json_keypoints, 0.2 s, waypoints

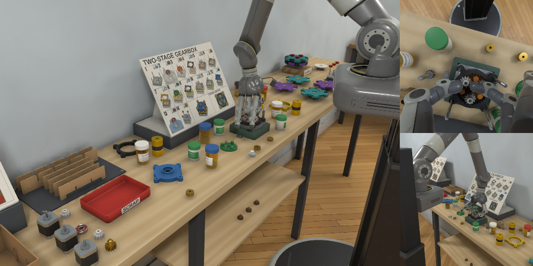R 435 -152 63, -20 3 -98, 15 99 0, 14, tips 0 -20 158, 30 122 159, 0 17 160, -30 122 160. Base. Camera 221 1211 647, 28 -85 -44, -95 -32 1
{"arm": {"points": [459.1, -155.9, 180.7, 432.5, -168.9, 63.2, 437.4, -135.8, 63.2], "thumb": [0.0, -19.7, 157.8], "index": [30.3, 122.2, 159.2], "middle": [0.0, 17.1, 160.2], "ring": [-30.3, 121.5, 159.9]}, "base": [0.0, 0.0, 0.000]}

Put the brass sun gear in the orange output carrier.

{"arm": {"points": [459.0, -155.8, 180.9, 432.4, -169.0, 63.4, 437.3, -135.5, 63.4], "thumb": [0.0, -20.0, 157.8], "index": [30.3, 123.9, 158.0], "middle": [0.0, 17.2, 160.1], "ring": [-30.3, 124.9, 156.5]}}
